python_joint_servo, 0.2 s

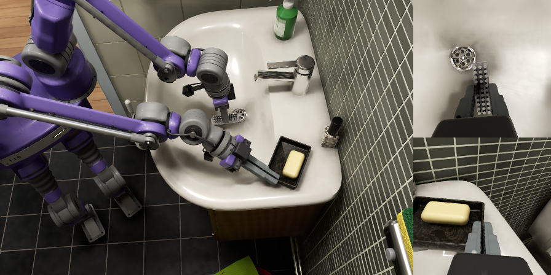R joints -51 59 115 -42 32 43, 562 454 876, 75 43 -50, 50 -87 0, 3. L joints 42 24 140 3 78 20, 303 497 795, 6 10 -99, 88 -47 0, 20. Torso joints 291. Camera 790 160 1774, -41 23 -88, 58 81 -6
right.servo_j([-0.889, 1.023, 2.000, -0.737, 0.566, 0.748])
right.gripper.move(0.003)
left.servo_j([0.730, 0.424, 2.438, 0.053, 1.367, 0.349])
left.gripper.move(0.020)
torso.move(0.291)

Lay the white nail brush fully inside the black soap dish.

right.servo_j([-0.889, 1.023, 2.000, -0.737, 0.565, 0.749])
right.gripper.move(0.000)
left.servo_j([0.725, 0.410, 2.294, 0.064, 1.383, 0.484])
left.gripper.move(0.000)
